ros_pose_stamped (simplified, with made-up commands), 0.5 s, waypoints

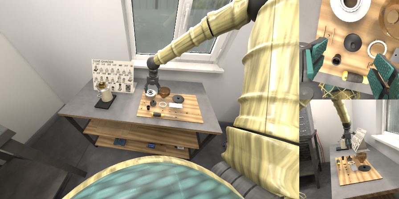R 714 -200 157, 2 1 -100, -40 -92 -1, 82. Camera 129 -22 665, 69 -18 -70, -26 -97 0
pose: {position: {x: 0.7135, y: -0.2002, z: 0.1571}, orientation: {x: -0.979, y: 0.202, z: -0.007, w: 0.006}}
gripper: {position: 0.0823}

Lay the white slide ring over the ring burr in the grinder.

pose: {position: {x: 0.6802, y: -0.2786, z: 0.0929}, orientation: {x: -0.980, y: 0.198, z: -0.005, w: 0.004}}
gripper: {position: 0.0853}
